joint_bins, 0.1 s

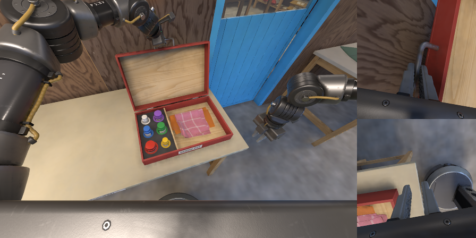R joints 101 54 -122 120 -66 -6 42, 420 -370 128, 0 0 -100, -93 -36 0, 20. L joints 104 6 -109 51 -43 -5 57, 838 75 373, 74 -21 -64, -68 -21 -71, 10. Torso joints 796. Base. Head 0 54. Camera 123 0 682, 59 0 -81, 0 -100 0

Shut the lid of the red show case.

128 128 128 129 128 128 128 46 129 130 129 134 126 125 130 17 128 128 128 128 128 128
